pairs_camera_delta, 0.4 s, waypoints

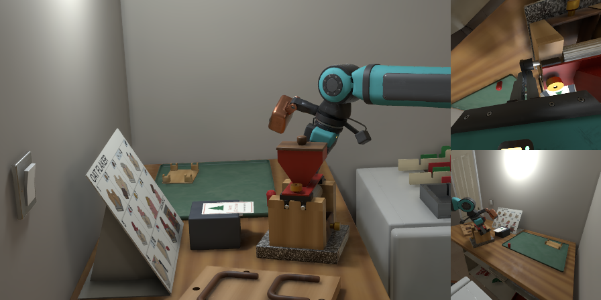R 194 60 1694, -26 90 34, -32 25 -91, 5. Base. Camera 616, -5 -97 -25

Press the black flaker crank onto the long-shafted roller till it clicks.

position x=+0 y=-1 z=+2 rotation rx=+0.0 ry=+0.0 rz=-0.1 grip=+11 | base forward=+0 left=+0 turn_left=+0.0
